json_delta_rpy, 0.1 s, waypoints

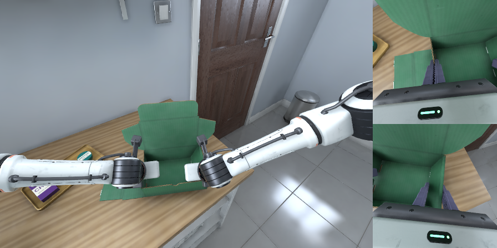R 495 -100 812, 54 1 -84, 1 -100 0, 39. L 515 106 810, 54 1 -84, 2 -100 0, 3. Base. Camera 153 -9 1356, 74 -9 -66, -12 -99 0

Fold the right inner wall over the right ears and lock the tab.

{"right": {"position": {"x": 0.1, "y": -11.0, "z": 0.5}, "rotation": {"roll": -0.1, "pitch": -1.9, "yaw": 0.0}, "grip": 0.22}, "left": {"position": {"x": -2.4, "y": -1.2, "z": -4.6}, "rotation": {"roll": 0.0, "pitch": 0.4, "yaw": -0.1}}}
